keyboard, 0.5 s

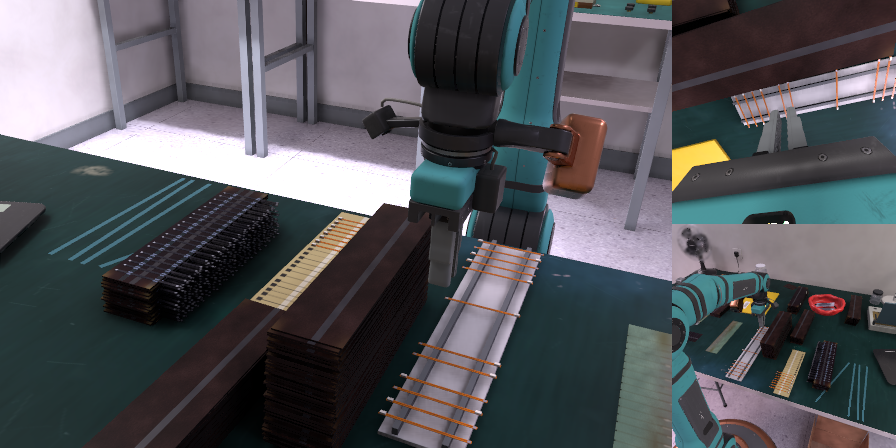R 110 348 569, 0 100 1, 43 -1 90, 10. Camera 470, 1 47 88, 100 -1 0

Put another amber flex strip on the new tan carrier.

> d4 f77 s42
